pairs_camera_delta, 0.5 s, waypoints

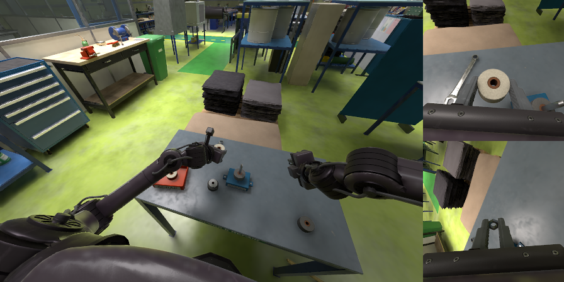R 307 85 535, 14 -3 99, 29 96 -1, 15. L 33 39 655, 41 -6 91, 85 37 -36, 52. Base. Camera 647, 0 -70 -72

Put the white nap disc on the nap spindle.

R: position x=+0 y=+0 z=+0 grip=-15 | L: position x=+82 y=+29 z=-68 rotation rx=+0.0 ry=+7.1 rz=+6.8 grip=-8 | base forward=+0 left=+0 turn_left=+0.0
